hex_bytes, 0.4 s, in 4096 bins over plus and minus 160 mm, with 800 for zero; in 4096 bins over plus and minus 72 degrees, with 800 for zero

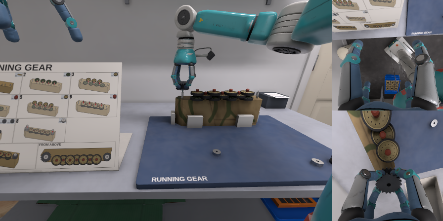R 66 98 525, -1 100 -1, -87 -2 -49, 24, tips 0 -16 122, 17 0 121, 0 21 122, -18 0 121. L -193 -34 190, 0 100 0, 73 0 68, 126, tips 0 73 123, 73 0 123, 0 -73 123, -73 0 123. Base. Head -43 21. Camera 1078, 0 36 93, 100 0 0

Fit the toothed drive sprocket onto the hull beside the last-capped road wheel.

8047EE873800800800EF38008008007F28007FE80D807801800800800800800800800800800000800800800800800800800800800800800800800800800800800
